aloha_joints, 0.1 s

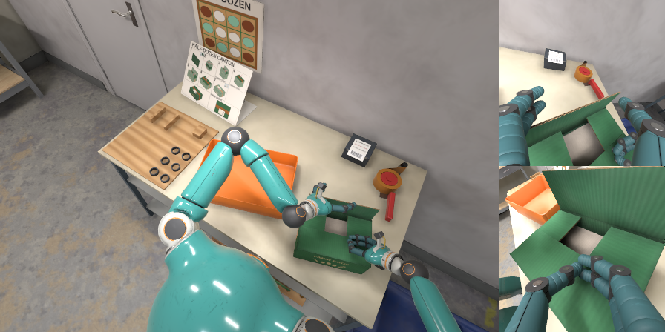R joints 75 99 -59 119 137 -38 47, 464 -203 126, 21 74 -64, 88 -43 -20, 0, tips 0 -7 144, 12 3 146, -12 2 145. L joints 130 39 -89 123 -143 84 35, 523 -78 236, 87 -26 -42, -15 -95 29, 110, tips 0 64 146, 12 -63 146, -12 -63 146. Torso joints 404. Base. Camera -35 -134 1117, 44 36 -83, 62 -78 -1
[2.264, 0.687, -1.546, 2.151, -2.502, 1.474, 0.608, 0.87, 0.000, 0.064, 0.146, 0.012, -0.063, 0.146, -0.012, -0.063, 0.146, 1.303, 1.736, -1.035, 2.080, 2.384, -0.672, 0.815, 0.00, 0.000, -0.007, 0.144, 0.012, 0.003, 0.146, -0.012, 0.002, 0.145, 0.404, 0.000, 0.000, 0.000]

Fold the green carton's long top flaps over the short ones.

[2.252, 0.685, -1.553, 2.151, -2.516, 1.474, 0.612, 0.87, 0.000, 0.064, 0.146, 0.012, -0.063, 0.146, -0.012, -0.063, 0.146, 1.300, 1.731, -1.038, 2.077, 2.380, -0.670, 0.814, 0.00, 0.000, -0.006, 0.143, 0.012, 0.003, 0.146, -0.012, 0.004, 0.146, 0.404, 0.000, 0.000, 0.000]
